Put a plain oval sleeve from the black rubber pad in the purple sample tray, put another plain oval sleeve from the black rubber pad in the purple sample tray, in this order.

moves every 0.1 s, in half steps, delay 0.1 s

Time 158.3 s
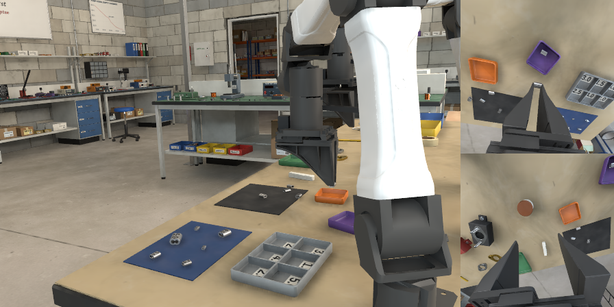C512 R569530470501600498436499423075 L545551419500600498461498408013

L528552482
L513538502
L505522513
L502508516
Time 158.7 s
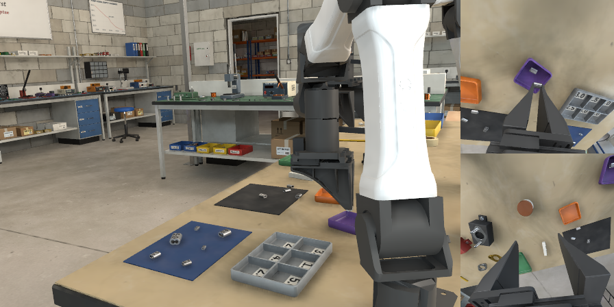C512 R569530470501600498436499423075 L549558415500600496464496407013

hold
hold
hold
hold
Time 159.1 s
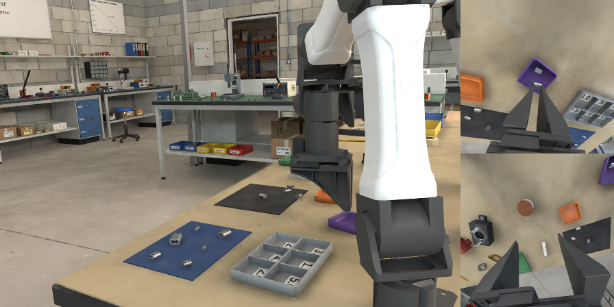C512 R569530470501600498436499423075 L549559417500600499464499407013

hold
L501514504506498500500
L503528508509498501500
L503534508
L503530508
